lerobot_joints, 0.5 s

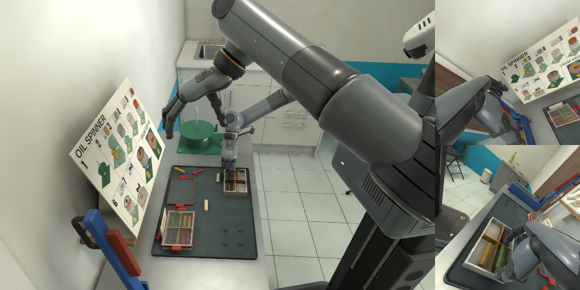R joints -23 78 -14 83 -50 57 70, 345 -449 53, 1 2 -100, 35 94 3, 33, tips 17 12 124, 26 78 125, 6 44 73, -13 40 65. L joints 119 42 -76 79 -92 88 -116, 534 -76 538, 0 0 -100, -100 0 0, 96, tips 17 13 122, 29 -106 123, 6 -107 125, -18 -107 121. Torso joints 758. Camera 592 439 859, -16 -79 -59, -98 18 3
{"right_j1.pos": -23.2, "right_j2.pos": 78.3, "right_j3.pos": -14.2, "right_j4.pos": 83.1, "right_j5.pos": -49.7, "right_j6.pos": 57.3, "right_j7.pos": 69.8, "right_grip.pos": 34, "right_thumb_x.pos": 16.6, "right_thumb_y.pos": 11.9, "right_thumb_z.pos": 123.6, "right_index_x.pos": 26.4, "right_index_y.pos": 78.4, "right_index_z.pos": 124.9, "right_middle_x.pos": 5.6, "right_middle_y.pos": 43.5, "right_middle_z.pos": 73.0, "right_ring_x.pos": -13.1, "right_ring_y.pos": 40.2, "right_ring_z.pos": 65.1, "left_j1.pos": 119.0, "left_j2.pos": 41.6, "left_j3.pos": -75.6, "left_j4.pos": 79.5, "left_j5.pos": -92.2, "left_j6.pos": 87.7, "left_j7.pos": -115.8, "left_grip.pos": 100, "left_thumb_x.pos": 16.9, "left_thumb_y.pos": 12.6, "left_thumb_z.pos": 122.0, "left_index_x.pos": 29.1, "left_index_y.pos": -106.0, "left_index_z.pos": 123.5, "left_middle_x.pos": 5.6, "left_middle_y.pos": -106.9, "left_middle_z.pos": 124.6, "left_ring_x.pos": -18.0, "left_ring_y.pos": -107.0, "left_ring_z.pos": 121.0, "t1.pos": 758.0}

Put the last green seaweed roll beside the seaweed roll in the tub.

{"right_j1.pos": -22.9, "right_j2.pos": 77.7, "right_j3.pos": -14.7, "right_j4.pos": 82.6, "right_j5.pos": -49.8, "right_j6.pos": 56.9, "right_j7.pos": 70.0, "right_grip.pos": 33, "right_thumb_x.pos": 16.6, "right_thumb_y.pos": 12.0, "right_thumb_z.pos": 123.6, "right_index_x.pos": 26.5, "right_index_y.pos": 77.7, "right_index_z.pos": 124.8, "right_middle_x.pos": 5.6, "right_middle_y.pos": 43.5, "right_middle_z.pos": 72.9, "right_ring_x.pos": -13.1, "right_ring_y.pos": 40.2, "right_ring_z.pos": 65.7, "left_j1.pos": 119.0, "left_j2.pos": 41.6, "left_j3.pos": -75.6, "left_j4.pos": 79.5, "left_j5.pos": -92.2, "left_j6.pos": 87.7, "left_j7.pos": -115.8, "left_grip.pos": 100, "left_thumb_x.pos": 16.9, "left_thumb_y.pos": 12.6, "left_thumb_z.pos": 122.0, "left_index_x.pos": 29.1, "left_index_y.pos": -106.0, "left_index_z.pos": 123.5, "left_middle_x.pos": 5.6, "left_middle_y.pos": -106.9, "left_middle_z.pos": 124.6, "left_ring_x.pos": -18.0, "left_ring_y.pos": -107.0, "left_ring_z.pos": 121.0, "t1.pos": 758.0}
